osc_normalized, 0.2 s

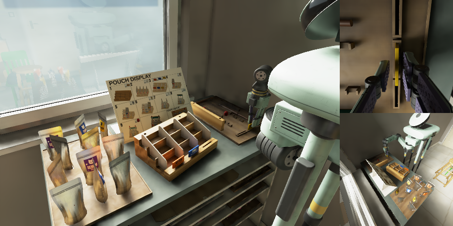R 500 -262 57, 0 -1 -100, -100 0 0, 20. Base. Camera -19 571 585, 74 -48 -48, -55 -84 0

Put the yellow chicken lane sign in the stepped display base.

[0.002, 0.002, -0.047, 0.000, 0.000, 0.000, 0.67, 0.000, 0.000, 0.000]
